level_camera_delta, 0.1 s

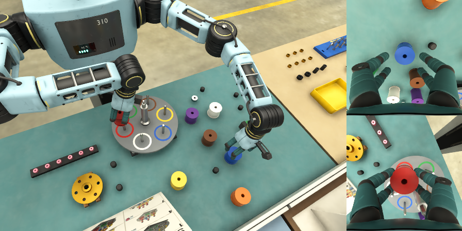R -141 612 385, -25 97 2, 6 -1 100, 36, tips 19 -26 130, 19 27 130, -19 27 130, -19 -26 130. L 292 689 300, 0 100 0, -90 0 -44, 60, tips 19 38 131, 19 -38 131, -19 -38 131, -19 38 131. Base. Camera 783, 6 84 53, 100 -7 0

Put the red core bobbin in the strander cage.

R500502500500500499485t499519494i500469488m500469488r500531487 L500500500500500500501t500501500i500499500m500499500r500500500 B500500500
